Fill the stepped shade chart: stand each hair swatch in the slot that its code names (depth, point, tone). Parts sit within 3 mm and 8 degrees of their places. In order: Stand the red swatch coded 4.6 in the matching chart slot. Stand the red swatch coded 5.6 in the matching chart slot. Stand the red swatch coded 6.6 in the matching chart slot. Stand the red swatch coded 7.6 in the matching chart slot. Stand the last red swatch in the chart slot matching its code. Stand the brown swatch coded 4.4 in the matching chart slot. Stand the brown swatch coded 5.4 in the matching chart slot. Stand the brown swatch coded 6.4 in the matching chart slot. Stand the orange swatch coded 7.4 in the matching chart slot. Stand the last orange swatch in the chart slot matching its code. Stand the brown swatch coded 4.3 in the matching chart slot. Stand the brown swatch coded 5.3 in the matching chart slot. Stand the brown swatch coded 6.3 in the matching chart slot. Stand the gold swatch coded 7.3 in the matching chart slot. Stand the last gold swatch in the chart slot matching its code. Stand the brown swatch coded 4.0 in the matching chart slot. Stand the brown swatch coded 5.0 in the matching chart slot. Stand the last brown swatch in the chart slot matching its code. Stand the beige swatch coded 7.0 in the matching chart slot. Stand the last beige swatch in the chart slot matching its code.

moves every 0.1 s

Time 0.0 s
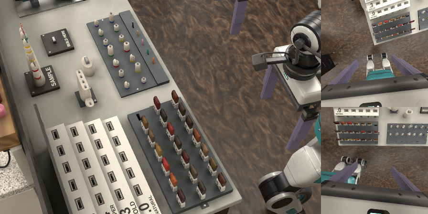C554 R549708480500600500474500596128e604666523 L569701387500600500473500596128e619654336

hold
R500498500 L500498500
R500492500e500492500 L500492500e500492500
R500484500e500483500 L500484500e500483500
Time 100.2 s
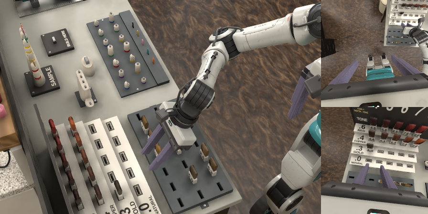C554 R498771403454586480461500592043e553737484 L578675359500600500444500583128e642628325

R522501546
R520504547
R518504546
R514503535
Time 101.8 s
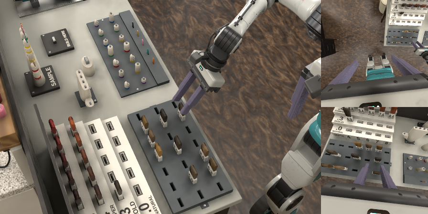C554 R520776452454586479460500592043e596720527 L578675359500600500444500583128e642628325

R505505511e518507500
R502502504e507506498
hold
hold
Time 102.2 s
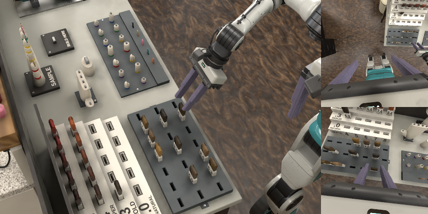C554 R521777455454586480460500592043e601722526 L578675359500600500444500583128e642628325

R500512500
R500525500
R500530500500501500500
R500529500
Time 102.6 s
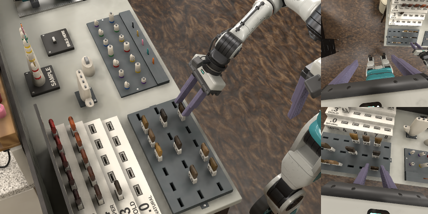C554 R521786455454587480460500592043e601724526 L578675359500600500444500583128e642628325

R500523500
R500515500500500500460
R501508500500500500460
R500503500500500500460
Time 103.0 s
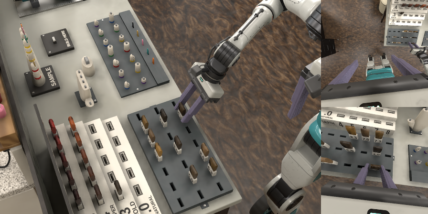C554 R521793455454586480461500592043e602727524 L578675359500600500444500583128e642628325

R500501500
R500500500500500500490
R500500500500500500490
R500500500500500500490
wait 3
R500491500
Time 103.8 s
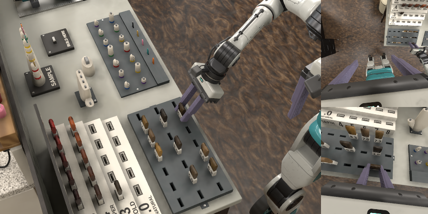C554 R521793455454586480461500592033e602727524 L578675359500600500444500583128e642628325

R500480499
R499471497e491489504
R495467491
R488472476
